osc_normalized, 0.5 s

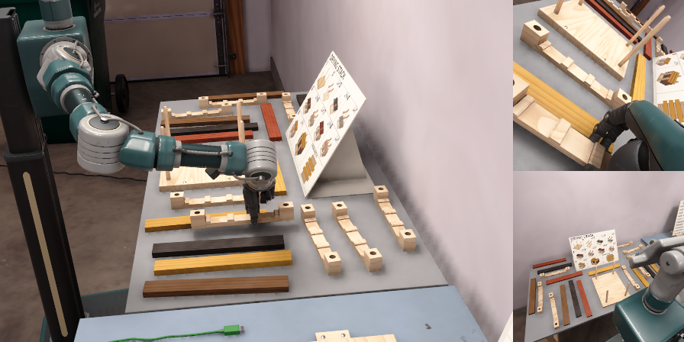R 458 -415 38, 0 0 -100, 13 99 0, 22, tips 15 30 124, 24 67 125, 5 66 125, -9 40 60, -21 40 54. Base. Camera 243 -1646 796, 16 88 -46, 98 -20 -5

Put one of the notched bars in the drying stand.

[-0.112, 0.574, 0.454, 0.008, 0.008, -0.001, 0.85, 0.000, 0.000, 0.000, 0.000, 0.000, 0.000, 0.000, 0.000, 0.000, -0.002, 0.008, -0.018, -0.004, 0.011, -0.019, 0.000, 0.000, 0.000]
